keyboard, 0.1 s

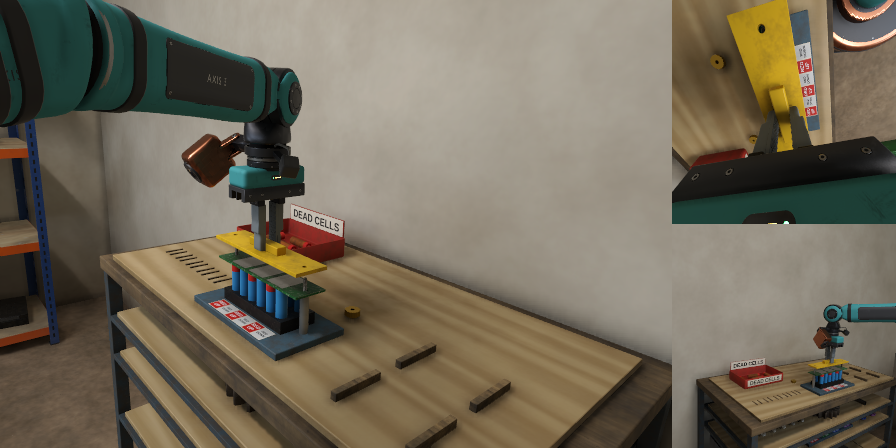R -99 234 740, 0 100 0, -75 0 -66, 17. Base. Camera 377, 1 26 97, 100 -5 0

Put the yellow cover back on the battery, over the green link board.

> f2 x9
